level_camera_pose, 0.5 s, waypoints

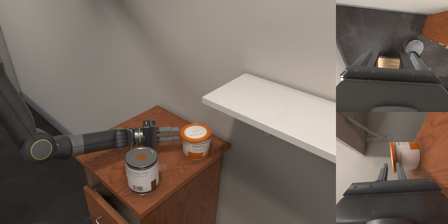R 22 628 849, 99 0 11, 0 100 0, 24. L -841 114 1561, 0 100 0, 70 0 -71, 110. Camera 723, -1 53 85, 100 1 0
R506657462599500511500600500024 L290528640500600500570500429110

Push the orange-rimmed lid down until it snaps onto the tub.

R508654463599500511500600500024
